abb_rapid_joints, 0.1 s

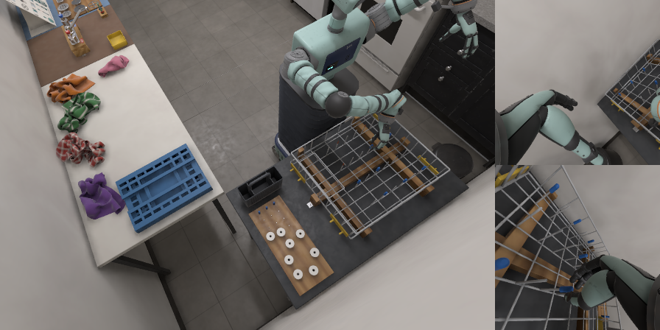R joints 105 32 -97 99 117 -123 153, 475 -89 996, -17 -30 -94, 87 -50 0, 15, tips 13 26 105, 20 54 105, 5 53 105. L joints 139 69 -84 97 139 -111 94, 438 152 1366, 0 0 -100, -100 0 0, 81, tips 13 10 103, 18 -89 104, 3 -90 105. Torso joints 277. Base. Camera 773 -806 2101, -42 16 -89, 52 85 -10
T_ROB_R: MoveAbsJ [105.0,32.2,-97.4,98.7,116.8,-123.2,152.9], vmax, fine, tool0;
T_ROB_R: g_MoveTo 15.3;
T_ROB_R: Set_thumb [12.7,25.9,104.6];
T_ROB_R: Set_index [20.1,54.5,105.0];
T_ROB_R: Set_middle [5.1,53.1,105.0];
T_ROB_L: MoveAbsJ [139.4,69.3,-84.0,97.5,139.5,-110.7,94.5], vmax, fine, tool0;
T_ROB_L: g_MoveTo 80.6;
T_ROB_L: Set_thumb [12.7,10.3,103.3];
T_ROB_L: Set_index [17.8,-89.0,104.3];
T_ROB_L: Set_middle [3.4,-89.5,105.2];
Set_torso [276.7];
Set_base [0.0,0.0,0.0];

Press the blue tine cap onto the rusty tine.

T_ROB_R: MoveAbsJ [106.6,33.2,-97.0,98.6,118.3,-123.5,151.7], vmax, fine, tool0;
T_ROB_R: g_MoveTo 19.5;
T_ROB_R: Set_thumb [12.7,22.9,104.6];
T_ROB_R: Set_index [20.1,55.2,105.1];
T_ROB_R: Set_middle [5.1,54.4,105.0];
Set_base [0.1,0.0,0.0];
